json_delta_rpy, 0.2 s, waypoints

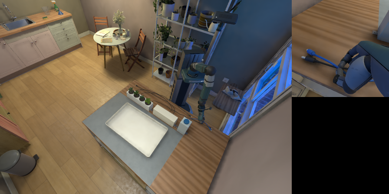R 601 33 842, 22 50 -84, 71 -67 -21, 0, tips 18 40 107, 19 56 108, 6 45 63. Base. Camera 1271 -690 2159, -63 6 -77, 8 100 2

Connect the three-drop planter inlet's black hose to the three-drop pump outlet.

{"arm": {"position": {"x": 4.5, "y": -2.9, "z": 11.5}, "rotation": {"roll": 5.0, "pitch": 2.6, "yaw": -6.9}, "thumb": {"thumb_x": 0.8, "thumb_y": 4.7, "thumb_z": -2.5}, "index": {"index_x": 0.6, "index_y": -3.9, "index_z": -1.6}, "middle": {"middle_x": 0.0, "middle_y": 0.1, "middle_z": -0.2}}}
